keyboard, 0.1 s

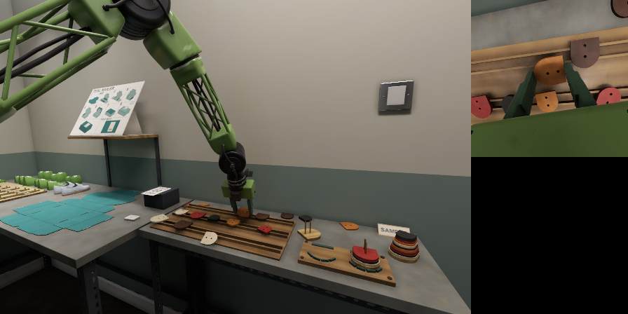R 23 320 769, 15 92 35, 94 -2 -33, 51. Base. Camera 357, 0 14 99, 100 2 0

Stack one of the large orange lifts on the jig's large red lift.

> d17 r5 s17 k2 q5 l1 x8
